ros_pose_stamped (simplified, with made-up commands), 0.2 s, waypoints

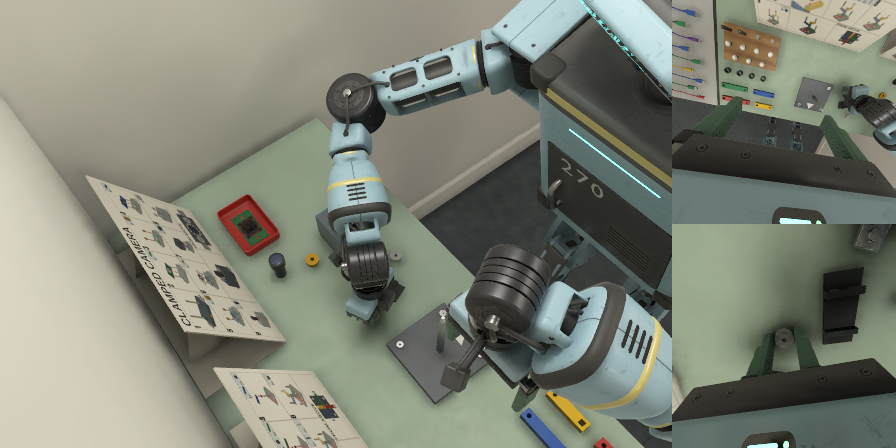R 457 -191 16, 0 0 -100, -91 -42 0, 29. L 485 116 405, 0 0 -100, 0 -100 0, 110. Base. Camera 761 294 1208, -26 -50 -83, -81 58 -9
right_pose: {position: {x: 0.4570, y: -0.1911, z: 0.0163}, orientation: {x: 0.841, y: -0.540, z: 0.000, w: 0.000}}
right_gripper: {position: 0.0288}
left_pose: {position: {x: 0.4852, y: 0.1162, z: 0.4054}, orientation: {x: -1.000, y: -0.001, z: -0.002, w: 0.001}}
left_gripper: {position: 0.1100}
base: {forward: 0.0000, left: 0.0000, turn_left: 0.000}

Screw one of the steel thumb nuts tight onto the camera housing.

right_pose: {position: {x: 0.4570, y: -0.1913, z: 0.0163}, orientation: {x: 0.841, y: -0.540, z: 0.000, w: 0.000}}
right_gripper: {position: 0.0118}
left_pose: {position: {x: 0.4852, y: 0.1161, z: 0.4053}, orientation: {x: -1.000, y: -0.001, z: -0.002, w: 0.001}}
base: {forward: -0.0001, left: 0.0000, turn_left: 0.000}
